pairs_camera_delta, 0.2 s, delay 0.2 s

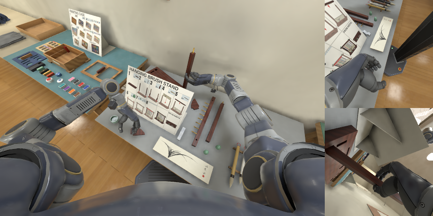R 169 -218 702, -66 -64 39, -75 58 -32, 17, tips 16 30 124, 24 62 126, 6 62 125, -10 43 56, -22 42 50. L -179 119 559, -31 89 34, -91 -17 -38, 43, tips 15 -18 124, 21 -76 125, 4 -76 125, -13 -77 122, -28 -79 109. Base. Head 0 57. Camera 674, 0 -54 -84

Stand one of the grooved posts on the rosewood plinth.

R: position x=-1 y=+4 z=+7 rotation rx=+0.0 ry=+0.0 rz=+0.0 grip=-15 thumb thumb_x=+2 thumb_y=+14 thumb_z=-4 index index_x=-1 index_y=-9 index_z=-3 middle middle_x=+0 middle_y=-5 middle_z=-2 ring ring_x=+0 ring_y=+0 ring_z=+0 little little_x=+1 little_y=-1 little_z=+0 | L: position x=+0 y=+0 z=+0 rotation rx=+0.0 ry=+0.1 rz=+0.0 grip=+1 thumb thumb_x=+0 thumb_y=+0 thumb_z=+0 ring ring_x=+0 ring_y=+0 ring_z=+0 little little_x=+0 little_y=+0 little_z=+0 | base forward=+0 left=+0 turn_left=+0.0 | head pan=+0.0 tilt=-0.1
